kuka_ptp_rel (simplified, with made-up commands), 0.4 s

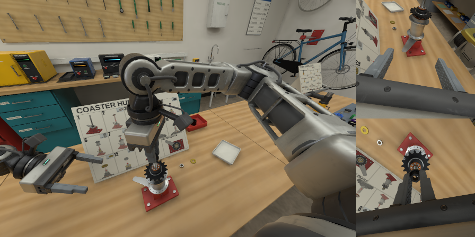R joints 98 32 -81 119 -77 98 -145, 337 -77 214, 0 0 -100, -80 60 0, 16. L joints 65 47 -74 85 -38 77 -90, 414 98 141, -37 -85 -37, -92 40 0, 79. Torso joints 432. Base. Camera 119 -40 473, 74 -38 -56, -45 -89 0

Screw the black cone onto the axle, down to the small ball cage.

R: PTP_REL {A1 -0.36, A2 -0.20, A3 -0.41, A4 0.06, A5 -0.61, A6 -0.19, A7 0.08}
R: GRIP(9.0)
L: PTP_REL {A1 0.01, A2 -0.04, A3 0.00, A4 -0.05, A5 0.00, A6 0.02, A7 0.01}
